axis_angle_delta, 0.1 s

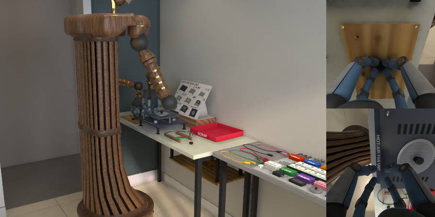R 336 -19 163, 0 0 -100, 63 -78 0, 36, tips 0 -28 179, 27 0 179, 0 28 179, -27 0 178. L 448 325 27, -1 0 -100, -78 -63 0, 21, tips 0 20 179, 20 0 178, -1 -21 179, -21 0 179. Base. Camera -1232 -2184 789, 60 77 -22, 79 -61 0

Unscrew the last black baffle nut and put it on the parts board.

right position: 0.0 0.0 0.0; gripper: 3.6; thumb: 0.0 0.0 0.0; index: 0.0 0.0 0.0; middle: 0.0 0.0 0.0; ring: 0.0 0.0 0.0
left position: 0.0 -0.1 0.1; gripper: 0.6; thumb: 0.0 -1.2 -0.6; index: -1.1 0.0 -0.5; middle: -0.1 1.3 -0.7; ring: 1.4 0.2 -0.7
base: 0.0 0.0 0.0
